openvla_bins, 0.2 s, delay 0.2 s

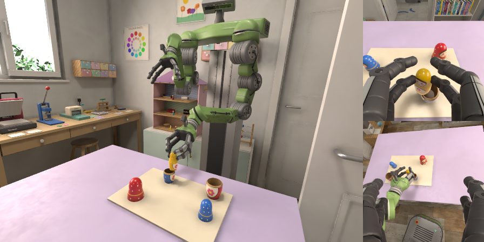R -84 -210 837, -17 88 -45, -92 1 38, 126, tips 18 -74 147, 18 74 147, -18 74 147, -18 -74 147. L -32 126 685, -46 63 -63, -86 -15 49, 20, tips 18 18 147, 18 -18 147, -18 -19 147, -18 19 147. Base. Camera 426, 4 -97 -24

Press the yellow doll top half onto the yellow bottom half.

128 128 128 128 128 128 255 128 128 128 128 128 128 128 128 128 128 128 128 127 128 129 128 128 128 40 128 128 128 128 128 128 128 128 128 128 128 128 128 128 128
